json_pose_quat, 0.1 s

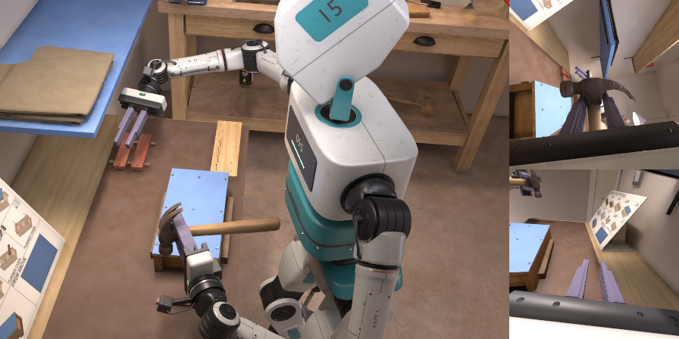R 533 -354 977, 47 81 -35, 87 -50 0, 24. L 434 87 1087, 17 -99 0, 0 0 100, 32. Base. Camera 508 903 1974, -21 -72 -66, -97 22 6
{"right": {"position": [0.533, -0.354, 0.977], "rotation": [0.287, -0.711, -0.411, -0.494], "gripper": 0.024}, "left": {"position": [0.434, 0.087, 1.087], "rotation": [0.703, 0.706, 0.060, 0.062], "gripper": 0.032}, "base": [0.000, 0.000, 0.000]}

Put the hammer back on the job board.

{"left": {"position": [0.447, 0.087, 1.078], "rotation": [0.667, 0.740, 0.048, 0.064], "gripper": 0.001}}
